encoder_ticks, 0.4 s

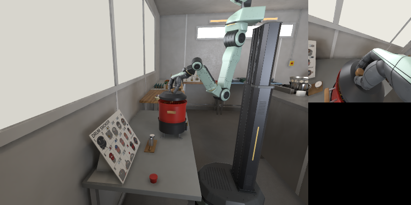R joints -36 5 134 -44 -107 54, 505 137 384, 24 5 -97, 75 -64 16, 16, tips 20 39 148, 30 76 150, 6 73 150, -13 52 67. Torso joints 740. Base. Camera 408 1312 597, 20 -95 -25, -98 -20 0
1641,2103,3572,1549,825,2657,16,20,39,148,30,76,150,6,73,150,-13,52,67,740,0,0,2048

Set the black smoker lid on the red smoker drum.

1651,2068,3556,1574,875,2678,1,22,66,138,28,56,143,7,56,140,-13,51,68,740,0,0,2048
